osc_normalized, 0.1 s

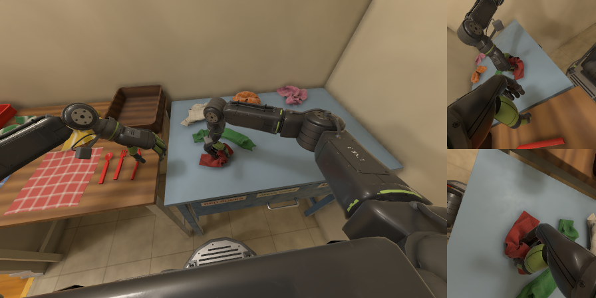R 466 -60 845, -20 -54 -82, 27 77 -57, 14, tips 16 28 124, 21 57 126, 4 57 126, -13 51 122, -28 53 110. L 437 198 923, -1 0 -100, -9 100 1, 44, tips 15 -17 124, 21 -76 126, 4 -76 125, -13 -77 122, -28 -79 109. Base. Head -8 52. Camera 98 -9 1375, 61 -9 -79, -14 -99 0

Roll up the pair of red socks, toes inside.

[0.000, 0.000, 0.000, 0.000, 0.000, 0.000, 1.00, 0.000, 0.000, 0.000, 0.000, -0.011, -0.003, 0.000, -0.014, 0.003, -0.001, -0.014, 0.001, -0.001, -0.006, 0.000, 0.000, 0.000, 0.000, 0.000, 0.000, 0.000, 0.08, 0.000, 0.000, 0.000, 0.000, 0.000, 0.000, 0.000, 0.000, 0.000, 0.000, 0.000, 0.000, 0.000, 0.000, 0.000, 0.000, 0.000, 0.000, 0.000, 0.000]
